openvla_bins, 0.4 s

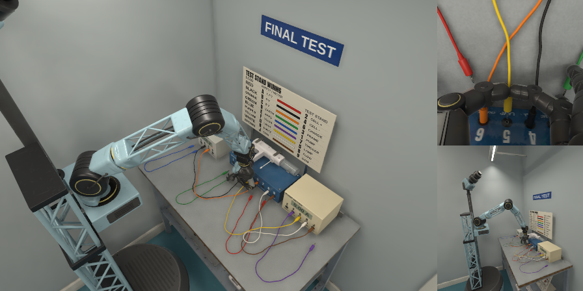R 140 217 1640, 6 71 70, -67 -49 56, 0, tips 0 -12 158, 30 96 176, 0 8 161, -30 95 176. Camera 1326, -4 -72 -69

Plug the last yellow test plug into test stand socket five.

129 126 128 128 127 128 0 128 128 128 128 128 128 128 128 128 128 128 128
